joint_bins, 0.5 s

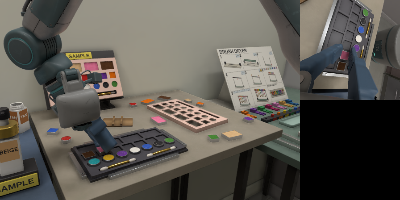R joints -5 32 104 -19 71 -54, 467 -39 33, -40 -33 -85, -88 40 26, 21. Torso joints 121. Base. Camera 132 315 291, 51 -80 -31, -84 -55 2

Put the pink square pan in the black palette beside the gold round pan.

128 129 128 128 128 129 47 128 128 128 128
